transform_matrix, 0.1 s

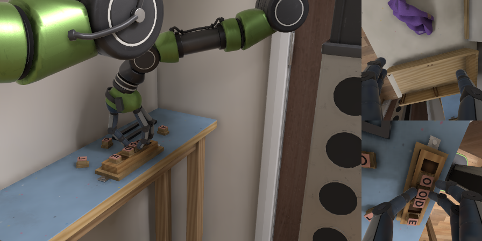R 397 24 48, -14 -9 -99, -91 -39 16, 26, tips 0 -17 146, 12 33 147, -12 18 148. L 281 728 219, 4 2 -100, 94 -33 3, 126, tips 0 75 145, 12 -74 147, -12 -74 147. Base. Camera -194 788 484, 47 -80 -37, -86 -51 0
right matrix: 0.399 -0.907 -0.138 0.397 -0.917 -0.390 -0.085 0.024 0.024 0.161 -0.987 0.048; gripper: 0.026; thumb: 0.000 -0.017 0.146; index: 0.012 0.033 0.147; middle: -0.012 0.018 0.148
left matrix: 0.334 0.942 0.039 0.281 0.942 -0.335 0.018 0.728 0.030 0.030 -0.999 0.219; gripper: 0.126; thumb: 0.000 0.075 0.145; index: 0.012 -0.074 0.147; middle: -0.012 -0.074 0.147
base: 0.000 0.000 0.000

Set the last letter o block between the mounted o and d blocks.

right matrix: 0.399 -0.907 -0.138 0.397 -0.917 -0.390 -0.086 0.024 0.024 0.161 -0.987 0.048; gripper: 0.032; thumb: 0.000 -0.020 0.146; index: 0.012 0.037 0.147; middle: -0.012 0.022 0.148
left matrix: 0.334 0.942 0.040 0.281 0.942 -0.335 0.018 0.728 0.030 0.032 -0.999 0.218
